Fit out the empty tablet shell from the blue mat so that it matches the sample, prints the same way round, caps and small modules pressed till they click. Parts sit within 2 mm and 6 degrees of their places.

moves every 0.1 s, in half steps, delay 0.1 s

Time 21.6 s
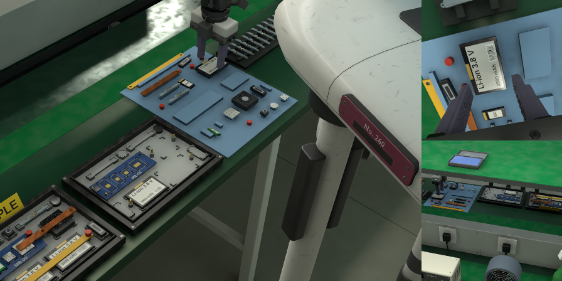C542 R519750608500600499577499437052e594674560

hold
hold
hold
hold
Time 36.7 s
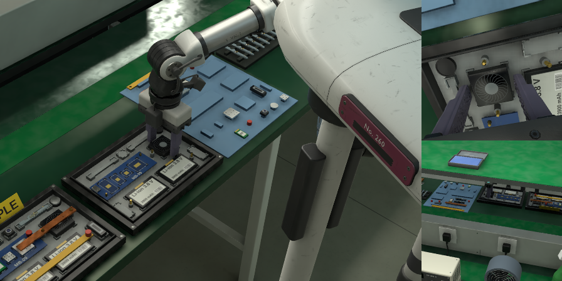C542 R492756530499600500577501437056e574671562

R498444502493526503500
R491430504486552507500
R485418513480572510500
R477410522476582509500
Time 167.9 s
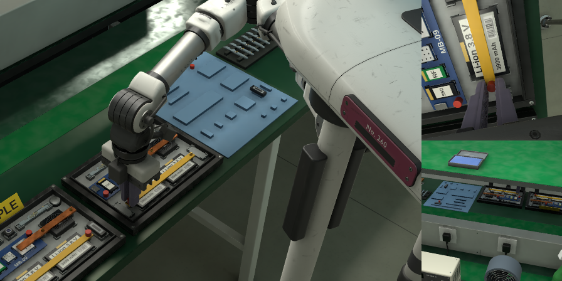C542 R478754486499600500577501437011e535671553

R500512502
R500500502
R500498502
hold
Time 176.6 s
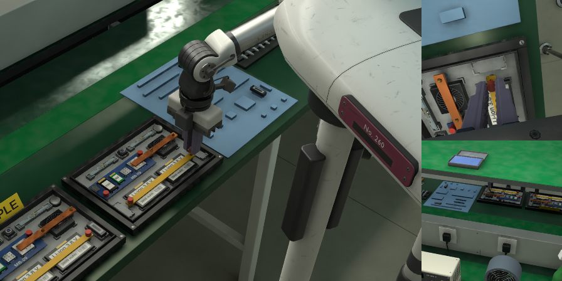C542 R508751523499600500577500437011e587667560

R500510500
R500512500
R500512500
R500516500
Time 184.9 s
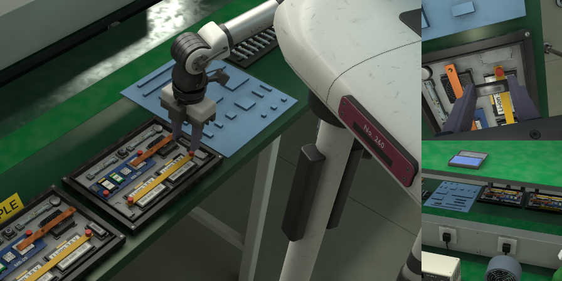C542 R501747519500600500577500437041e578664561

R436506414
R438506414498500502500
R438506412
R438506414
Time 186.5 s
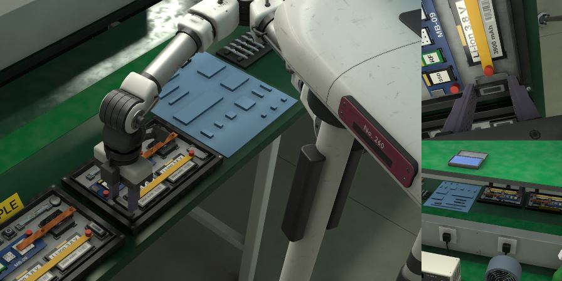C542 R475752483500600500577500437041e531671552

R500516500
R500514500
R500514500
R500514502
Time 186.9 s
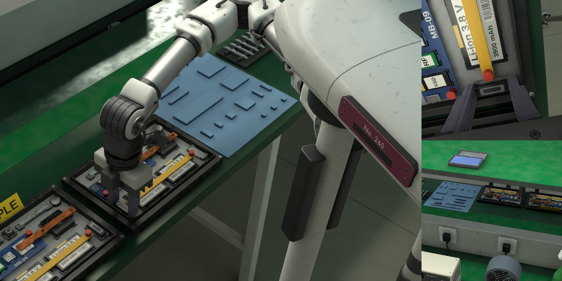C542 R475755483500600500578500437041e531673551

R500522502500502500500
R500528502
hold
hold
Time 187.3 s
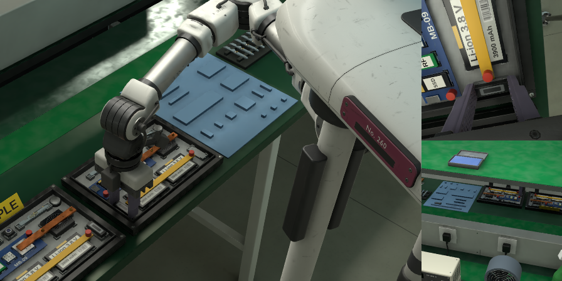C542 R475755483500600500577500436041e531673551

R500514502
R500502502
R498500502
hold
hold
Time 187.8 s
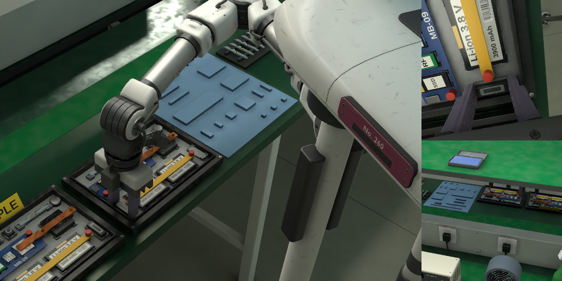C542 R475755483500600500577500436041e531673551

R500500500500500500500
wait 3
R500500500500500500510
R500500500500500500505
hold
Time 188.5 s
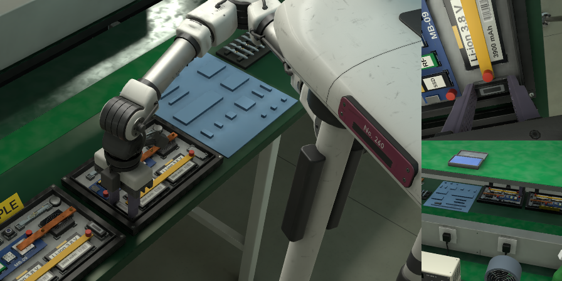C542 R475755483500600500577500437042e530673551

hold
R500494500
R500482500
R502472513500504500500
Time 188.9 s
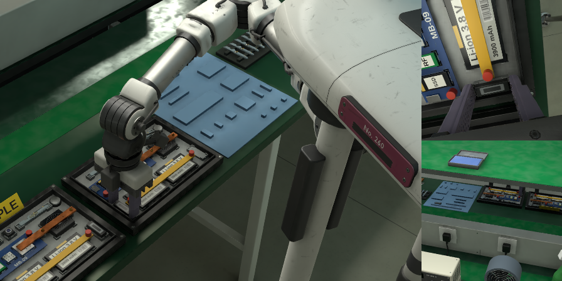C542 R475754483500600500577500436046e531672551

R508468540500514502500
R517474569500524500500
R522482592500532500500
R524490605500534500500
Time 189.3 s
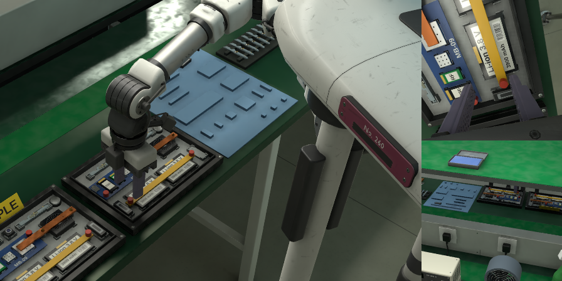C542 R478748496500600500566500425046e543668556

R524496611500536500500
R524498611500536500500
R524500611500534500500
R525500609500534500500
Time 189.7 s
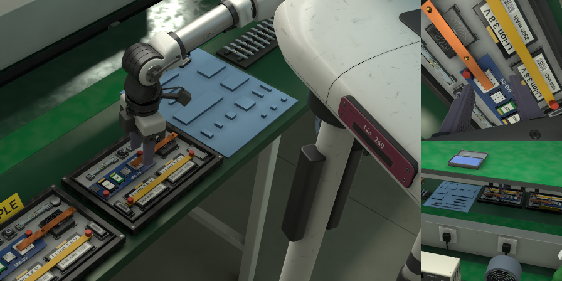C542 R483747519499600500545500411046e562667560

R525502609500536500500
R524502611500536500500
R524504611500534498500
R525504609500534498500
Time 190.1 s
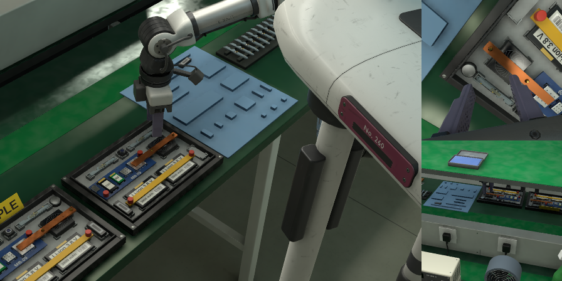C542 R488748543500600499521499402046e575667561

R525504609502534500500
R527504610502536500500
R525504609500536500500
R524506611500534500500
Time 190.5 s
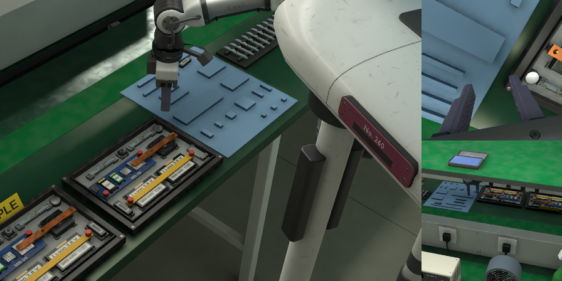C542 R493749566500600499495499400046e582668561

R524506611502534500500
R525504609502536500500
R525506609500536500500
R523508609500534500500
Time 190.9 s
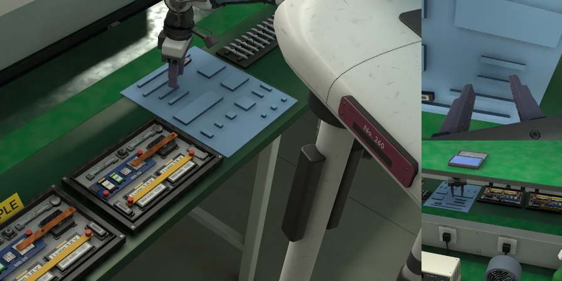C542 R499750589500600499469499405046e583671561

R522508604502532500500
R521506596502530500500
R517504579502526500500
R511504555502518500500
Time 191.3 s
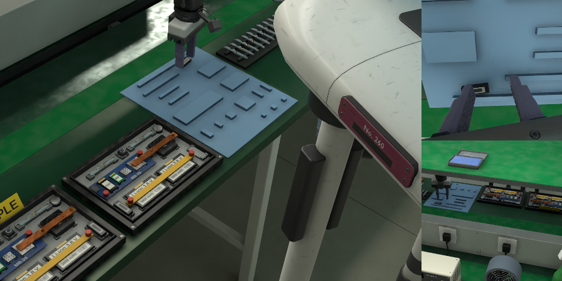C542 R503752609500600499449499414046e579675562

R505502527
R500500508500502500500
hold
hold
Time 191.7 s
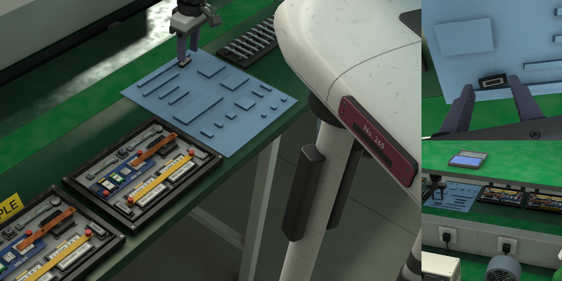C542 R504752613500600499446499416046e577676562

R500508500502500500505
R500516500
R500520500500500500500
R500518500
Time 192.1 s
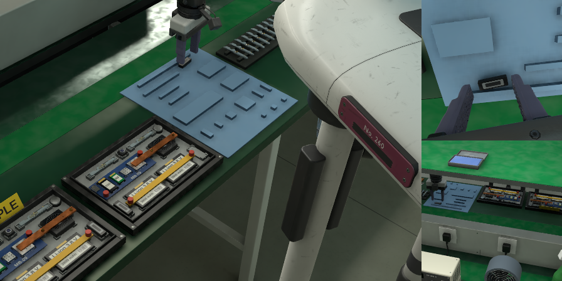C542 R504755613500600500446500416051e577677562

R500514500
R500512500
R500512500
R500512500
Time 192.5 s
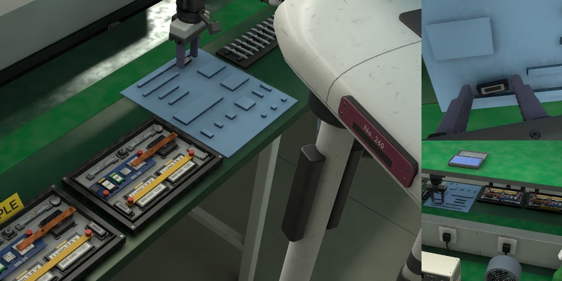C542 R504758613500600500446500416051e577678562

R500508500
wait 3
R500500500500500500460
R500500500500500500460
R500500500500500500460
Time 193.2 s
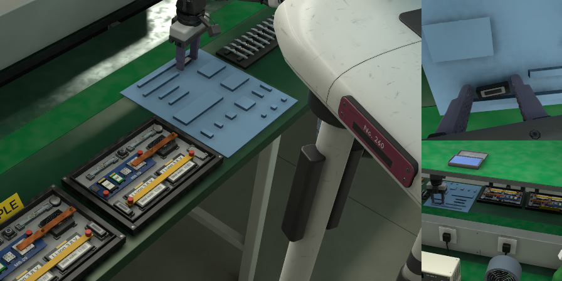C542 R504759613500600500446500416051e577679562

hold
R500500500500500500460
R500500500500500500490
R500488500500500500490
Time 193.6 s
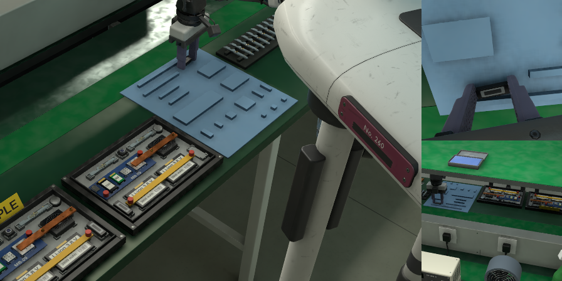C542 R504759613500600500446500416041e577679562

R500466500500500500490
R501452486500492500500
R504450460500474500500
R508460430500460500500
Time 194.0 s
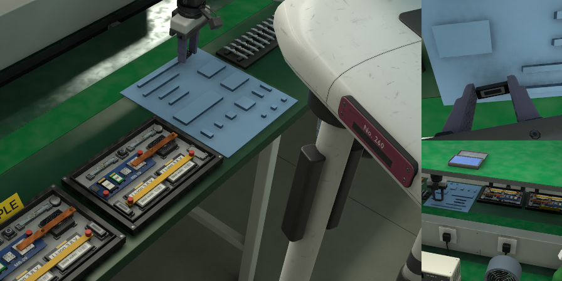C542 R504750609500600500453500412041e580674562

R511470406500450500500
R510484392498446498500
R511494386498444498500
R511498384498444500500
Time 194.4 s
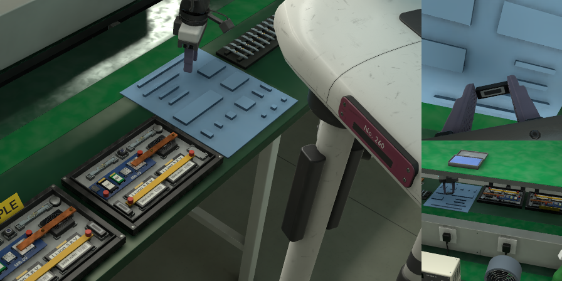C542 R506746588500600500489500401041e591668560

R511502384498446500500
R511504384498446500500
R511506386500444500500e520502494
R511508386500444500500
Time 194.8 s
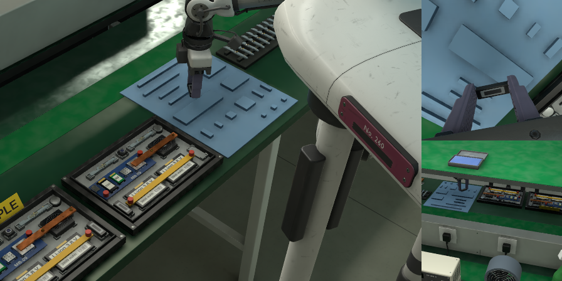C542 R509746564499600500528500404041e597666558

R509510385498444498500
R511510388498446498500
R512512392500448500500
R509510404500454500500
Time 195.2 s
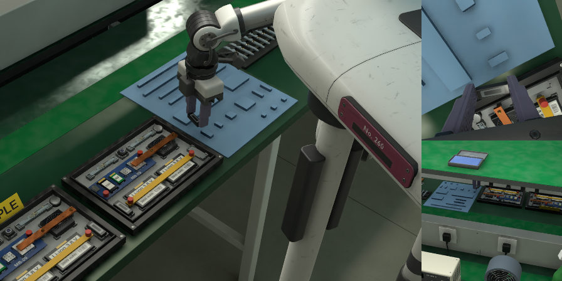C542 R511748540500600501564501423041e597666558

R506510422498462500500
R504506448498476500500
R503504476498490500500
hold
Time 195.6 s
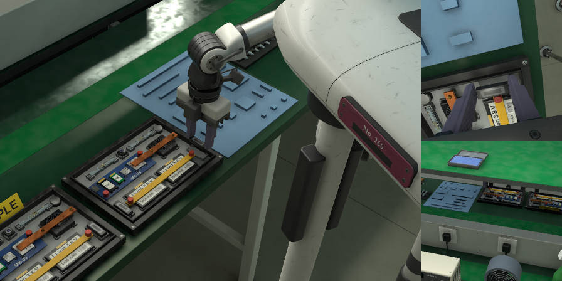C542 R512749529500600500577500436041e595666558

R500500502500500500500
hold
R500504500
R498514500
R498520500
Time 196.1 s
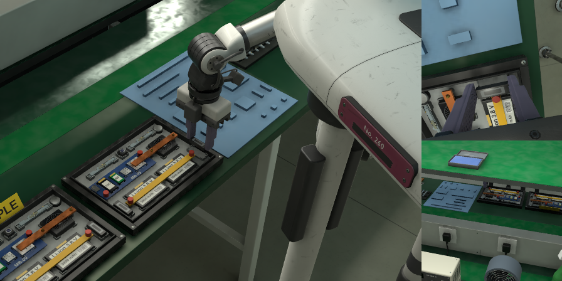C542 R512750529500600500577500437041e594667559

R498520500
R500516500
R500514500
R500516500
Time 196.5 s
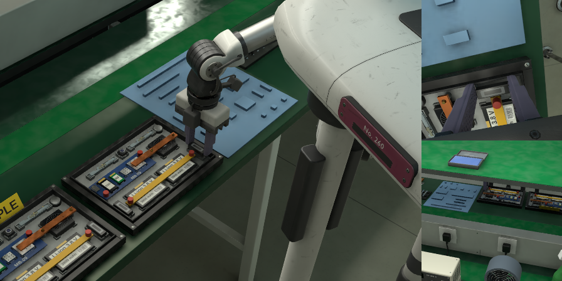C542 R512753528500600500577500437041e593668559

R500522502
R502528502
R502536502
R502540502
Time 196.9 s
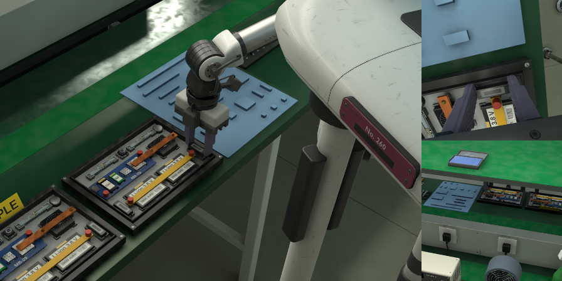C542 R512753528501600500577500437041e593668559

hold
R500532500
R500520500
R502514500
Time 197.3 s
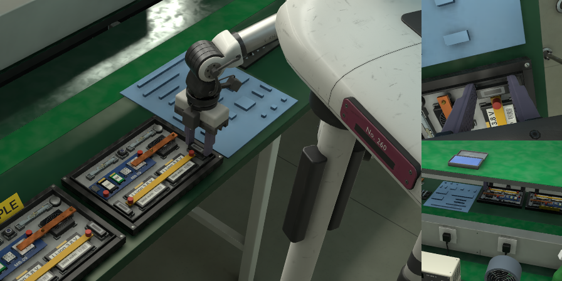C542 R512753528501600501577500437041e593668559

hold
hold
R500506500
R500498500
